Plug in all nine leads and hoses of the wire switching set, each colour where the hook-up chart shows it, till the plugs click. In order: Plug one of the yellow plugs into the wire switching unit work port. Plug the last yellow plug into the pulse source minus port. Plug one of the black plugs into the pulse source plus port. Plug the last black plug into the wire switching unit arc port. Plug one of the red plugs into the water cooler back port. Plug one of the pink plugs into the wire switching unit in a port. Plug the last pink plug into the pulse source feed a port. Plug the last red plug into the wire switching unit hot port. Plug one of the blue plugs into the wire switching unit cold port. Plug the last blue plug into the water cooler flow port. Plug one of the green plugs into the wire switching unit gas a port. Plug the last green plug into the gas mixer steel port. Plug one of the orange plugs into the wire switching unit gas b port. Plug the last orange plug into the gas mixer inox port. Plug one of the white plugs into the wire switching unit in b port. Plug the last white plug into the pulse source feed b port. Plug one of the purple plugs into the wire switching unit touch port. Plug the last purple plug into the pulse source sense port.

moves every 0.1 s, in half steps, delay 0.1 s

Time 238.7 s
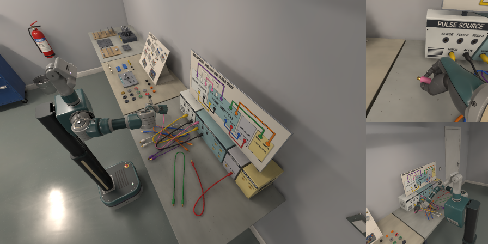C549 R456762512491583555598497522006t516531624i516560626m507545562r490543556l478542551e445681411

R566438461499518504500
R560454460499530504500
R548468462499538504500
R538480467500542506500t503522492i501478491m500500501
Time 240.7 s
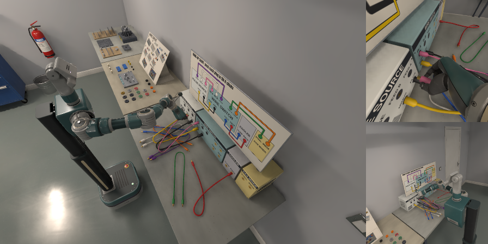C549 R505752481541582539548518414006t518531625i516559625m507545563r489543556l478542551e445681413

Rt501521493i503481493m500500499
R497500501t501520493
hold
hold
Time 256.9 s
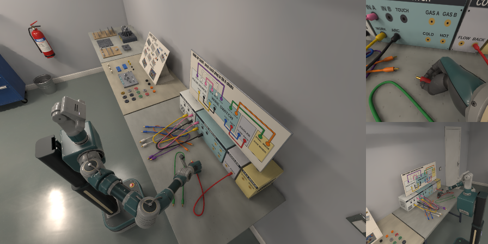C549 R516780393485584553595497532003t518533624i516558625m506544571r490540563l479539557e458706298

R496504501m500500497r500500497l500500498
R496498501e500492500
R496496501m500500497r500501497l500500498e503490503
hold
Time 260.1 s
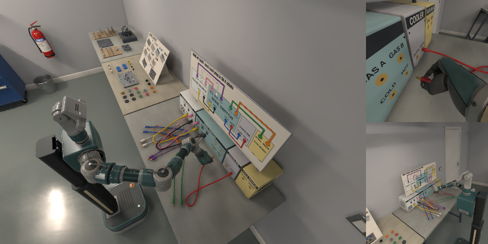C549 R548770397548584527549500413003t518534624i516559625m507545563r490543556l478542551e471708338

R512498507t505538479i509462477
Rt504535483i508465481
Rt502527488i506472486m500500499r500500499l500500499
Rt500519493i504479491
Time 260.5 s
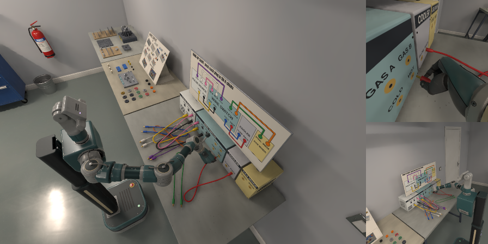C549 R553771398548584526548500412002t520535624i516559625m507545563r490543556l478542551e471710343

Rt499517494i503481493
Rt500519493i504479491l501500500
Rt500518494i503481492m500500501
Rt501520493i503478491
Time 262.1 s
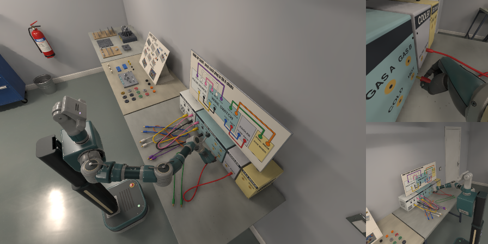C549 R553771398548584526548500412004t518533624i516559625m507545562r490543555l478542550e471709343

hold
hold
hold
hold
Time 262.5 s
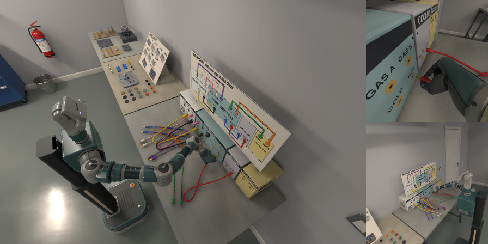C549 R553771398548584526548500412004t518533624i516559626m507545563r490543555l478542550e471709343

R499500502
R501502503
R503504503
R505504504
R507504505
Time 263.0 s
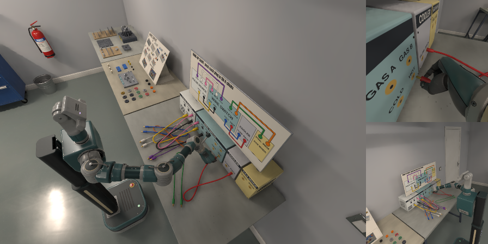C549 R554771398548584526548500412004t518534624i516559626m507545563r490543555l478542550e471710344

R507504505
R505502504
R506498507499502502500
R508496507496504505500
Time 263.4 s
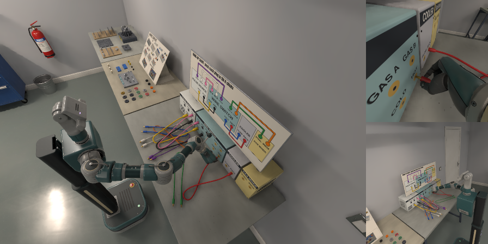C549 R556773399548584526548500412003t518534624i516559626m507545563r490543555l478542550e471711347

R507494509493506512500t502522491i505477490l500500501
R507492509493508514500t503526489i505473488
R505492508494506511500t505530487i507470485
Rt506533484i507466482
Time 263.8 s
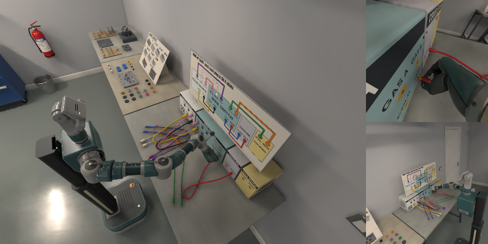C549 R557772400542588521544500410003t516534624i515559626m507545563r490543555l478542551e470711354

R498500499501500498500t508538480i509461477
hold
hold
hold
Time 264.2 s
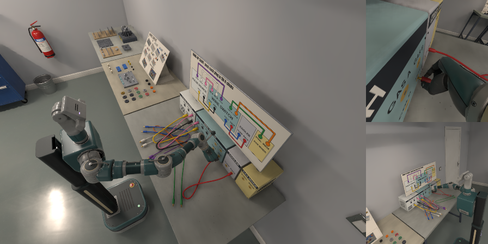C549 R557772400541589520543500410003t516534624i516559626m507545563r490543555l478542551e470711355

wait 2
R501498503
R504498506500504500500
R509498510499506502500
R510498512499506502500
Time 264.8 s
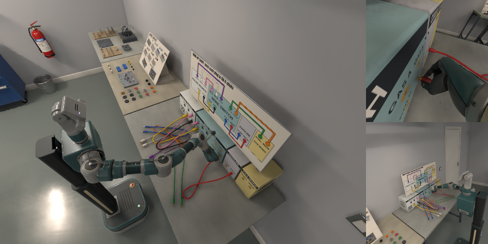C549 R558772400541589519542500409002t515535624i516560626m507545563r490543555l478542551e470711357

R510498514499506502500
R514498516500506500500
R515498516500506500500t508536481
R515500516501506498500
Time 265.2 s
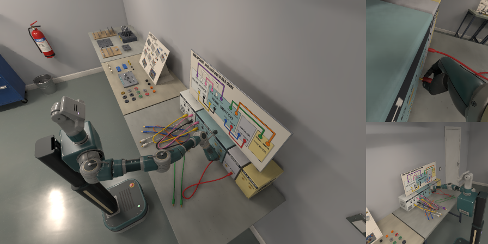C549 R559771401540590516537500407001t511536623i515560626m507545563r490543555l478542551e468712364

R512502515501504498500
hold
R500502500500498500500
hold
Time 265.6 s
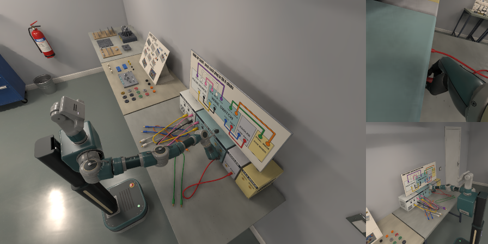C549 R560771402541590514533500406000t506538622i515561626m507545563r490543555l478542551e466713372

R501502503
Rt513534482
hold
hold
R502502507
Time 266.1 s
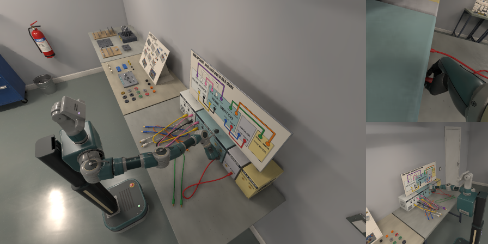C549 R560771402540590515534500406000t507538622i515561626m507545563r490543555l478542551e467713369

R507502511501500498500
R510504514501502498500
R512504515501502498500
R510504514501500498500e466514569
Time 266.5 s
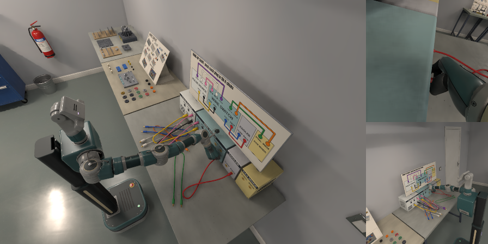C549 R560771402540590514532500405000t504539621i515561626m507545563r490543555l478542551e465714374

Re479508539
hold
hold
hold
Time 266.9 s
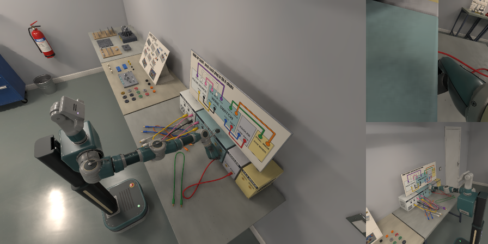C549 R561771402541590513531500405000t503539621i515561626m507545563r490543555l478542551e461715383

R501504509501496496500
R492502504501494496500
R485502499501492496500
R478502496501494496500
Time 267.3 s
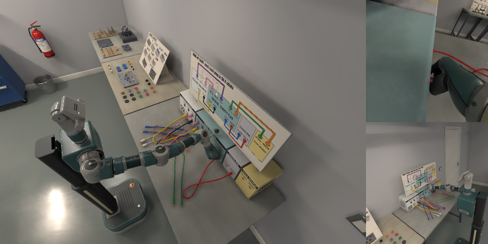C549 R560771402542590514532500405000t505539621i515562626m507545563r490543555l478542551e465713373

R465498491501492496500
R456496486501492496500t511533483i508459476
R458494482504492495500
R471496485
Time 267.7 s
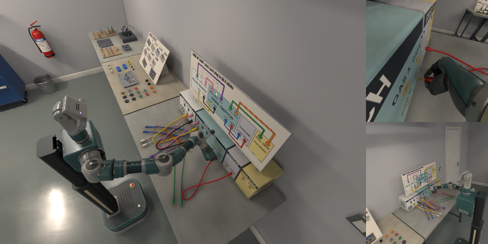C549 R554771401544588517537500407000t503540620i517560626m507545563r490543555l478542551e470711357

R484498492t518529486i506466480
R492498499500498500500t521522493i503478488m500500499l501500499
Rt512504501i499505506
Rt508504500i499504506
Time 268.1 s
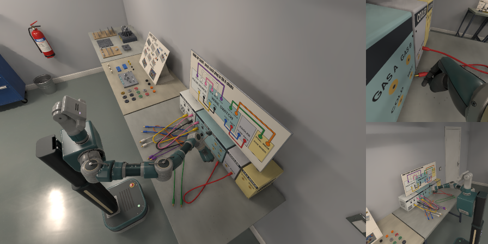C549 R551771399545587519539500408000t509557614i521529611m507546562r490543555l478542550e471710350

R497498501t505483509i495523513m499497512r500497511l501497509
Rt504480509i496519511
hold
Rt504488504i497514506r500500502
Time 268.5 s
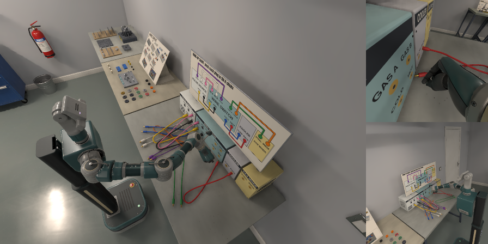C549 R552771399545588519539500408000t509550620i519539620m506543573r490540565l479539558e471710350

R491486497t504481505i496524505r500500501l500500501
R482468491t506476504i497529505
R469442485t505478503i498525503
R459424479t503488501i499514501
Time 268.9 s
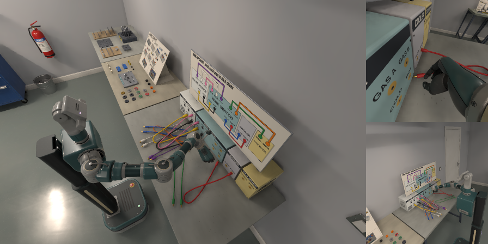C549 R549766398545587519539500408006t512531624i516562625m506543574r490540566l479539560e471708347

R448412473t502495501
R441410470i499502500
R441412470
R443416471
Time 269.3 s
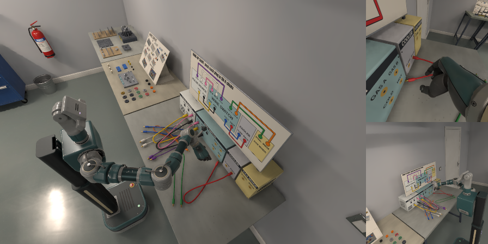C549 R538748392545587519539500408018t515523625i515570626m506543574r490540566l479539560e471699335

R451432476
R464452483
R480472491
R491488497
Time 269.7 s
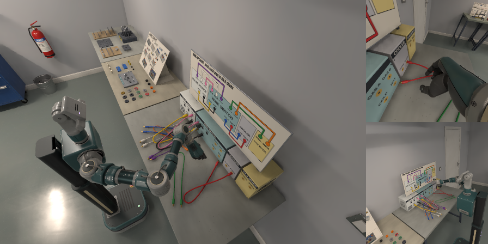C549 R530736387545587519539500408018t515523625i515570626m506543574r490540566l479539560e469693326

R496496501
hold
hold
hold
B505500501
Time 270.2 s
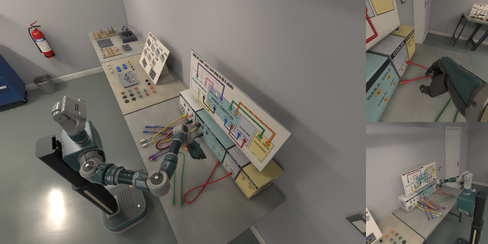C549 R529735387545588519539500408018t515523625i515570626m506543574r490540566l479539560e469692325

B515500502
B525499503
B529499503
B524499503
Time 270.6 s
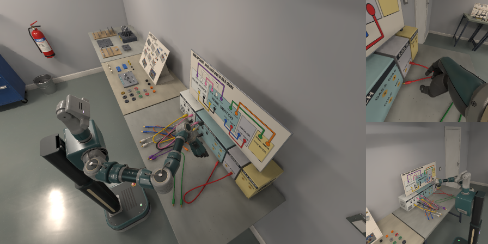C549 R535735391544587519539500408018t515523625i515570626m506543574r490540566l479539560e474692328

B513500501
hold
hold
hold
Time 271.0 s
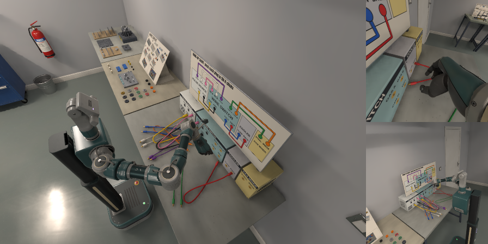C549 R540735394544588519539500408018t515523625i515570626m506543574r490540566l479539560e480692331

hold
hold
hold
hold
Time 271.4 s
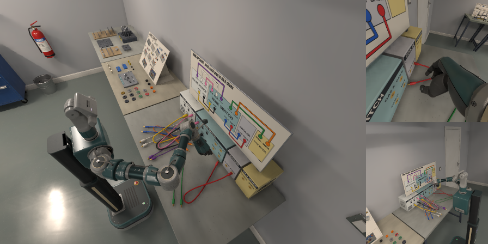C549 R540735394544588519539500408018t515523625i515570626m506543574r490540566l479539560e480692331

hold
hold
hold
R513512500
R526530499500496500500
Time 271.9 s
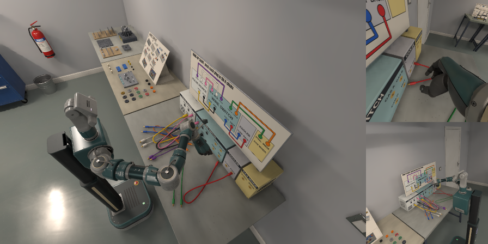C549 R540735394544588519539500408018t515523625i515570626m506543574r490540566l479539560e480692331

R533548493499482497500
R531558486500466494500
R518564475503456493500
R505566470503452493500
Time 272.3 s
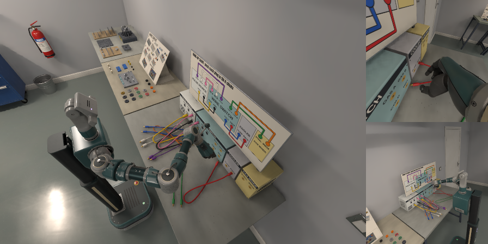C549 R547744393543587525551499414018t515523625i515570626m506543574r490540566l479539560e479696328

R510564480503450493500
R527564495502450494500
R550566515502458494500
R560564527502470494500
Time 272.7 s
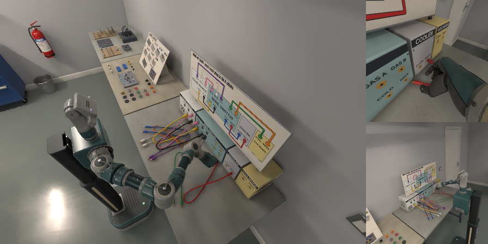C549 R550759389535585540577498436018t515523625i515570626m506543574r490540566l479539560e475702315

R544554525
R520542514501496498500
R505522504
hold
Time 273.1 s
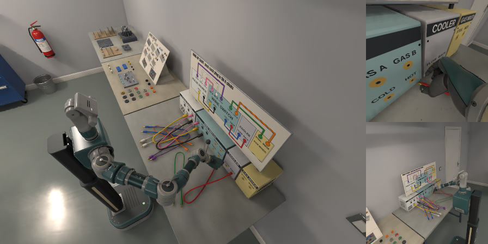C549 R560770394531584545585497447018t515523625i515570626m506543574r490540566l479539560e477708320

R497498501
hold
hold
hold
R494510500500502500500t500503500i500499500
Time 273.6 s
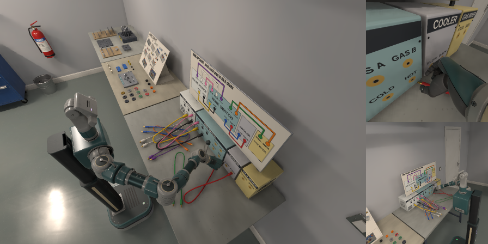C549 R560772394531584545585497447018t515523625i515570626m506543574r490540566l479539560e477708321

R489520500t500507499i500494499m500500499r500500499l500500499
R491528501500502500500t500502500i500498500m500501500l501500500
R496528500
R497528501m500500501
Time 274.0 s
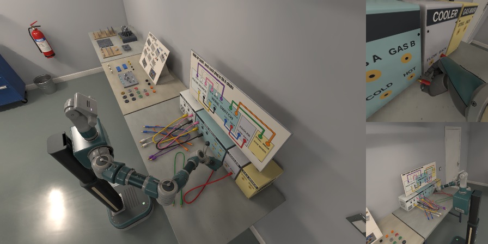C549 R559775393532584545584497446012t515528624i515567625m506543574r490540566l479539559e477710321

R496526500e504506512
R496514500e502504507
Re499504502
Rt498499500
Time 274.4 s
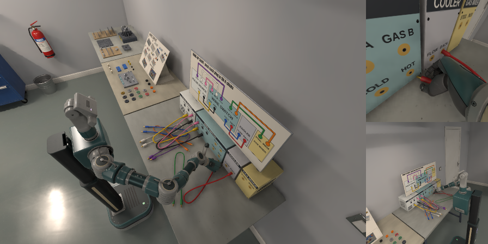C549 R559780394532583545584497446013t516527625i515568626m506543575r490540566l479539560e477711323

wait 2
R497506501t497499500
Rt497503500i499496500
R497508501t498505500i500494500
Ri500494500
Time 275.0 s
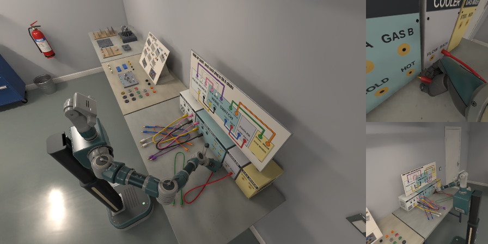C549 R559780393532583545584497446013t517527625i515567626m506543574r490540566l479539560e477712323

Rt498505500i501493500
Rt498505500i501493500
Rt498506500i501493500
Rt498509497i501491497m500500499
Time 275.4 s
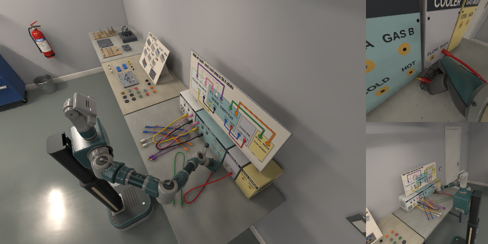C549 R559780394532583545584497446006t518530625i516560626m506543574r490540566l479539560e477712323

Rt500525490i504477489m500500497r500501498l500500498
Rt502538481i507465479r500500497
Rt503541478i508463477m500500497r500500497l500500497
Ri508462477m500500497r500500497
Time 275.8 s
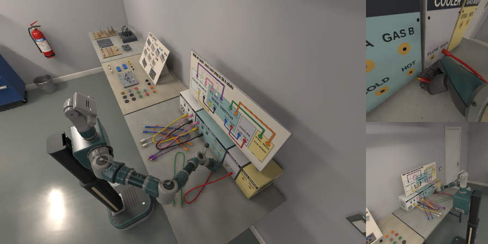C549 R559780394532583545584497446003t519532624i517557625m506543572r490541564l479539558e477712323

Rt502540479m500500497r500500497l501501498
R497504497m500500497r500500497l501501498
R497500497m500500497r500500497l500501498
R497496497
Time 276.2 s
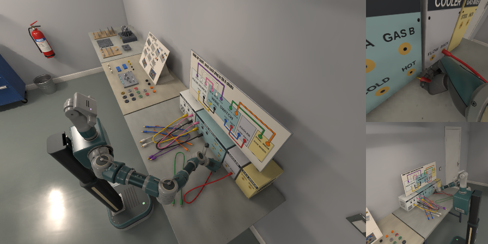C549 R559780394532583545584497446003t518533624i516557625m506544568r490540560l479540555e477712323

R498494499m500500497r500501497l500500498
hold
Rt501533484i507467482m500500497l500501498
Rt499526490i505474488m500500497r500501498l500501498
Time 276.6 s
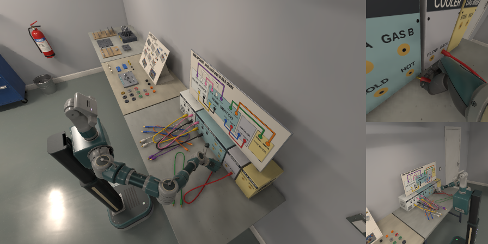C549 R559780393532584545584497446003t518533624i516558626m506544565r490541557l479540553e477711323

Rt498519493i503481492
Rt499519493m500501498r499501499l500501499
R496494500t500520493r499502499
R490478503502500501500
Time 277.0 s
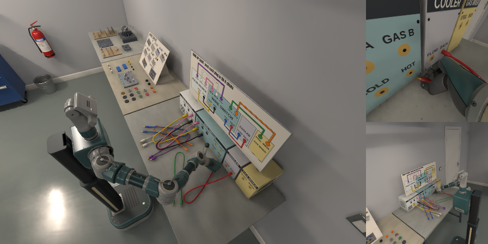C549 R559780394532584545584497446004t517533624i516558626m506545562r490542556l478542551e477711323

R479458509504500501500
R458442521509500504500
R436436534517500506500
R422442543521502506500t501522492i504478491m500500501r500500501
